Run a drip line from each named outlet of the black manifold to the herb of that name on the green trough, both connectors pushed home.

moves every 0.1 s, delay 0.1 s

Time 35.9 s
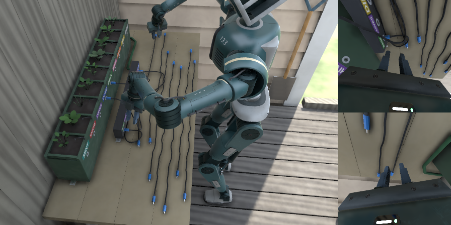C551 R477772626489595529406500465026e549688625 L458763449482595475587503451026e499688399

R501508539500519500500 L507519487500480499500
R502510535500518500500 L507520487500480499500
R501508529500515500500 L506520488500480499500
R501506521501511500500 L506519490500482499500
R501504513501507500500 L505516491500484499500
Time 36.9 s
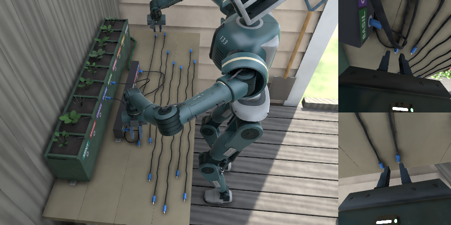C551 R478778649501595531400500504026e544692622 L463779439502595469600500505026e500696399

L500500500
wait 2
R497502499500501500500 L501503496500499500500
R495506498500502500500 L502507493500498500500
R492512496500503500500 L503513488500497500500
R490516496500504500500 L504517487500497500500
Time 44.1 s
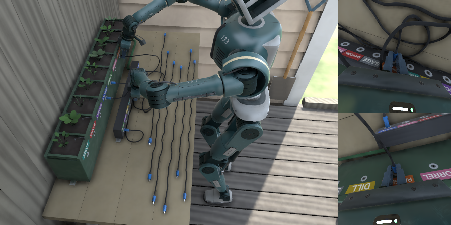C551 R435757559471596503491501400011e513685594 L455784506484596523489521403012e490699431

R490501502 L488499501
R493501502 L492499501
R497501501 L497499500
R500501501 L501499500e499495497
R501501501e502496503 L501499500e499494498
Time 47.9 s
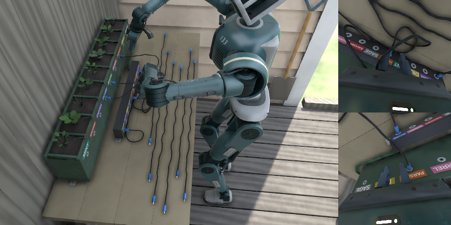C551 R449749569470595509470500405025e524678607 L462774500468593516507520402026e490690424

R525513543500520499500 L512495479497481499500
R523516544500520500500 L508499476497481499500
R522517545500519500500e524505517 L505501474497480499500
R522517545500519500500e522503514 L504503472498480499500
R522516545501519500500e522504513 L504503472498481499500e502499490
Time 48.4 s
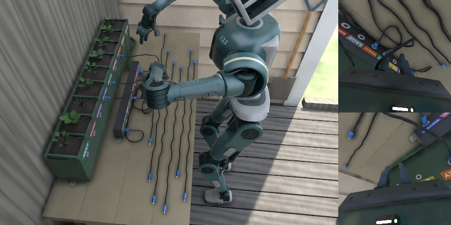C551 R462755591475595518439500420025e537680618 L468772489466594501540515410026e491688421

R522516545501520499500 L504503472498481498500e503498490
R522517545500520499500 L504502473498481498500
R522517545500520500500 L505503472498480498500
R523517545500519500500 L505503472498481498500
R522516544500519500500 L505502473498481498500
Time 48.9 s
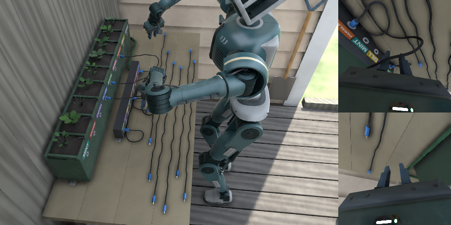C551 R473764615484595526415500447025e548684624 L470773475471595486569511429026e492689415

R522516545501519500500 L505502473498481498500
R521516544501519500500 L505503473499481498500
R521515542501519500500 L504503474499481498500
R520514540500519500500 L504504475499480498500
R518513536500518500500 L504505476499480498500
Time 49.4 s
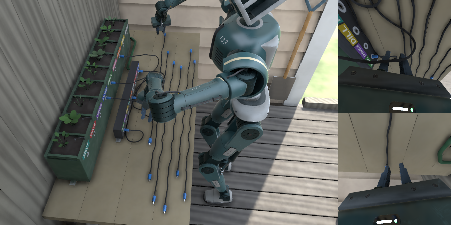C551 R484772637493595530402500478025e555688627 L473774461481595475590507456026e495690407

R514511530500516500500 L504507477499481497500
R510508522501512500500 L503507477499481497500
R505504513501507500500 L503507479499482498500
R503502506 L503507480500483498500
L502506483500485498500
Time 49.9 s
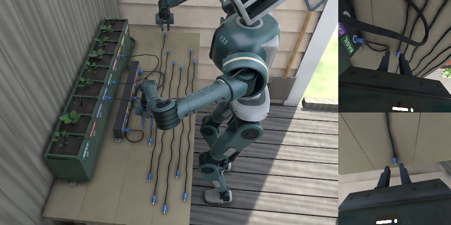C551 R490777651501595531400500503025e556690627 L475777449494595469599502489026e498692401

R500500500500500500500 L501504488500488499500
L501502493500493499500
R500500500 L501501497500497499500
hold
L500500500
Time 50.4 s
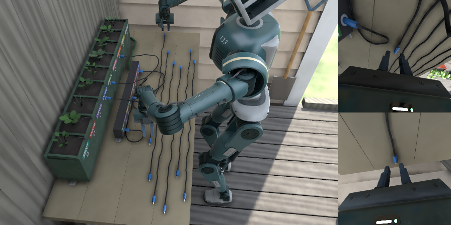C551 R491778652501595531400500504025e556690627 L475779443502595469600500507026e500694398

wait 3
R499503499500501500500 L501503499500502500497
R498507499500502500500 L502506499500505500500
R497513498500504500500 L503512498500508500500
R496517498500505500500e486505495 L503516497500510500500
R497518498e487504495 L503518497500508500500e500505501
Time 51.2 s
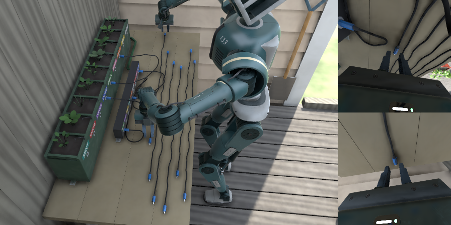C551 R490780651502595531400500506025e554691626 L476782443500595469600500501023e500695398

R499515499 L501516498e499503502
R500510500 L500511500
R500506500 L500507500
hold
hold
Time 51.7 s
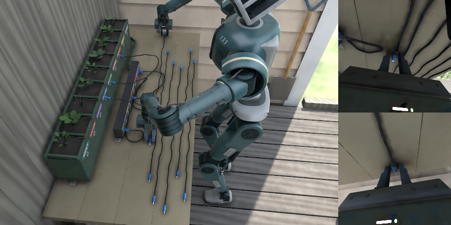C551 R489787651503595531400500509025e550693625 L477789442498595469600500494023e500697399

R500500500500500500474 L500501500500500500477
hold
hold
hold
hold
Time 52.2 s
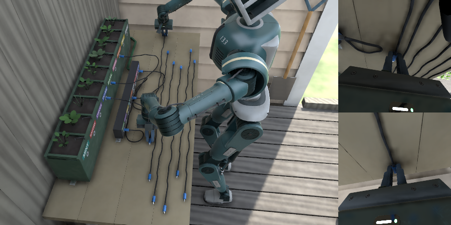C551 R489787651503595531400500509011e550693625 L477789442499595469600500494012e500697399

hold
R500498500 L500499500500501501500
R500495499 L500495500500502501500
R500489494500498501500 L499489500500504501500
R500485487500496501500e514496505 L497483500500507502500
R501485475500494502500 L495479501500511503500
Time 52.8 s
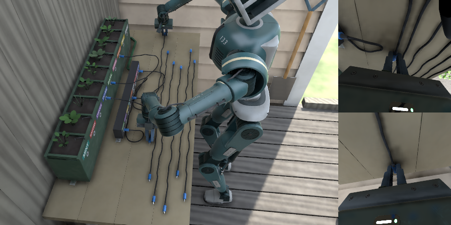C551 R489785650502595531400500508011e551692625 L477787442496595469600501491012e500696398

R502487463500492502500 L493478502501514504500
R502490453500489503500 L491479503501517504500
R503492447499488504500 L489480503501518504500
R503494444499488504500 L489481504501519504500
R503494442499488503500 L489481504502519504500
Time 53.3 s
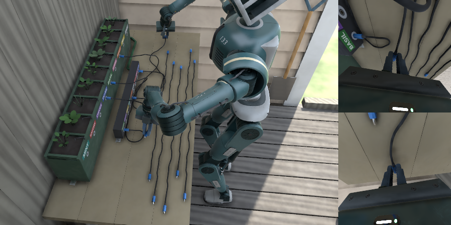C551 R490779630493595531400495492011e559690628 L473776443483595473594507466012e503689394

R503494442499488503500 L489481504502519504500
R503494443499487503500e491498498 L488481504503518504500
R502494443498487503500e486497496 L487483505503519504500
R501494443498487503500 L485485506503519504500
R499496442498488503500 L484487506503519504500
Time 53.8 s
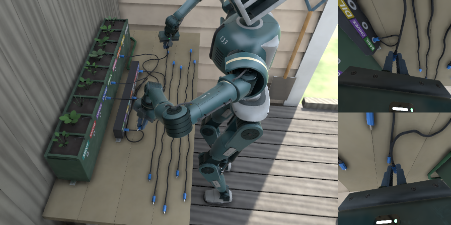C551 R492775601480594527405489470011e556690627 L467766446469594486576516437012e507684388

R497498442498488504500 L482488506504518504500
R495499442498487504500 L480489506504518503500
R494500443498487503500e463502482 L480490507504519502500
R492500443498487503500 L480490507504519502500e505495495
R491499443498487503500 L481491506505519502500e504495497
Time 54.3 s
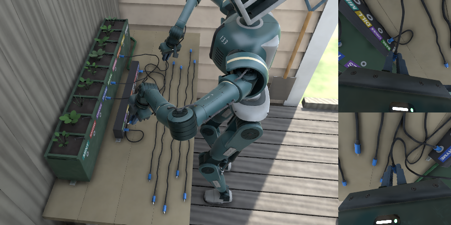C551 R491774571470594518415482450011e541692621 L457760449462592504550524417012e511682384

R491500443497487503500 L482491506505519502500
R489501443497487503500 L482491507505519502500
R486500443497487503500 L481492508504519502500
R486500443497487502500 L481495508504519501500
R486500443497487503500 L482501509504519500500
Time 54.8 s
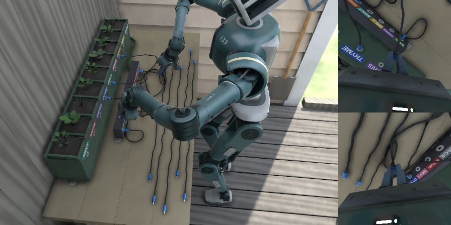C551 R486774541462592507430476433011e522695605 L448756452463590524519533408012e512681383

R486500443497487503500 L482506509505517500500
R486500442497487503500e476503461 L482508508504514501500
R486499443496487502500 L483507506503510501500
R487499442496487502500 L486505504501507501500
R487500443496487502500 L489503501
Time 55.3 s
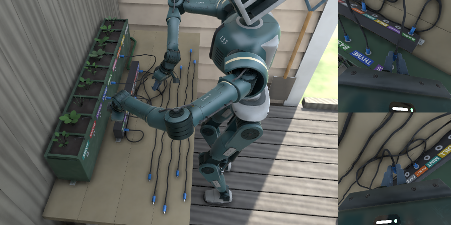C551 R479774511458590493448469420011e509698585 L438758456472587540494540408012e508686388

R487500443496487502500 L492501500500501500500
R487500443496487502500 L495500499
R486502445496486502500
R484505449496486501500
R481510457496486501500
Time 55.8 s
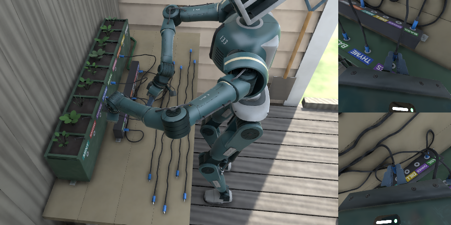C551 R472774481459588477469463412011e503701565 L434759457473587541491540409012e506687390

R478513465495486501500
R478514477496488501500
R478513486497491501500
R482509495498495501500
R486505500
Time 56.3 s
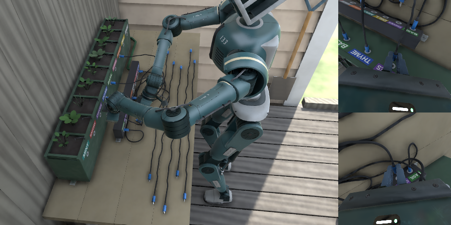C551 R462780465465586463489457410011e503707552 L435759457473587541491540409012e506687390

R491502501
R496501501
hold
hold
R500500500
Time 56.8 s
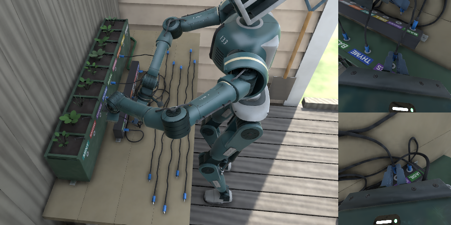C551 R458782465465585461491456411011e503708551 L435759457473587541491540409012e506687390

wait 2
R496500501500499500500 L496501500500500499500
R492501502500499499500 L491501500500501499500
R487502502 L487501500500501498500
R485502503499500499500 L484500500500501498500
R485501503 L484500500
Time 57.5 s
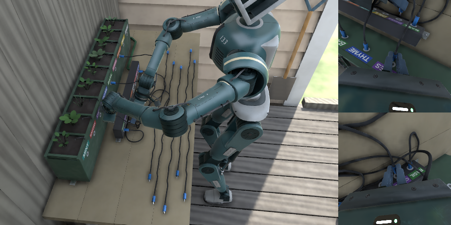C551 R454782465466586461491456411011e504708550 L431759456475588541491540409012e504688392

R486500503 L485500501
R485500502500500500500 L485500502
R481500502 L482500502
R482500502 L484501502
R485500502 L486500501
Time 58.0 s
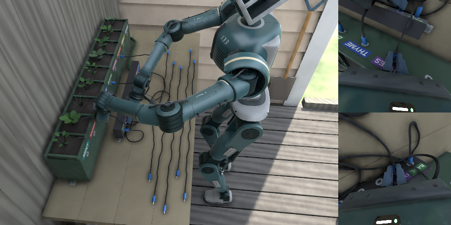C551 R450782466469586461491456411011e504710548 L426759457478589541491540409012e500691398

R489500501 L489500501
R494500501 L494500501
R498500501 L498500500
R501500501 L502500500
R501500501 L502500500
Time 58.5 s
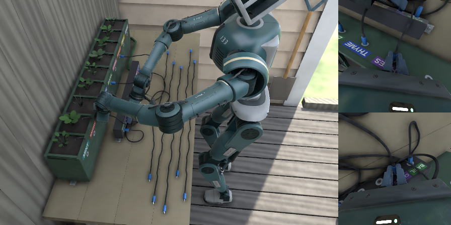C551 R450782466468586460491456411011e504709548 L426759457477588541491540409012e500690397

R501500501
hold
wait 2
R501500501500500500515 L502500500499500500515
hold
hold
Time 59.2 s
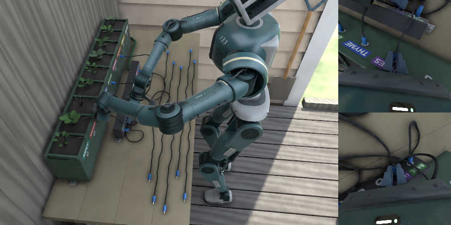C551 R450782466467585460491455411012e504709549 L426760457475588541491540409015e501690396

hold
R501499500 L500499499
R502496501 L501496498
R505491505501501500500 L504491496500499501500e504492493
R510485511501503501500 L508486493500498502500
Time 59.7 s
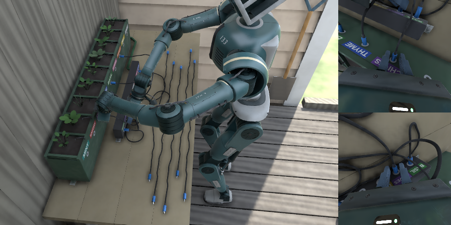C551 R451781466467585460491455411026e504709550 L426759456475588540491539409027e501690396

R518480519502506501500 L514483490499495502500
R526478527503509500500 L521483487498490501500
R530480536504513499500 L525487485497486500500
R530485544505516499500 L527493483496483500500
R526492550505518498500 L525500481495481499500
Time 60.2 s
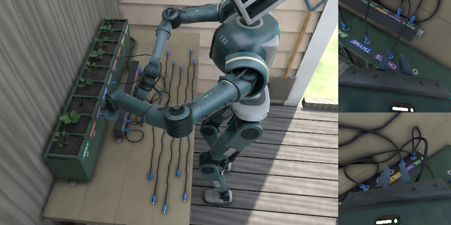C551 R460772477461587469480459411026e502699563 L435751451468588534503537407027e509682387

R521497556505518497500e507489535 L522506477495480499500e514491488
R516500559505518497500e509489534 L519511475495480498500
R514502561505518497500e512493535 L518514474496481498500
R514503561505519497500 L519516473496481498500
R515503561505519496500 L519516473496481498500
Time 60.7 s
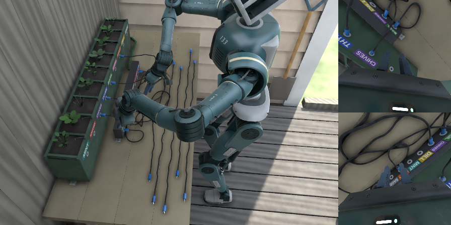C551 R471770506458590489452467419026e507694582 L446754439461591514534529411027e516679380

R515502561505519496500 L519516473496480497500
R515502560505518496500 L519516473496480497500
R515502560504518495500 L519516473496480497500
R515502561504518495500e525494532 L519516473496481496500
R515502560504518495500e526493529 L519515474497481496500e508511494
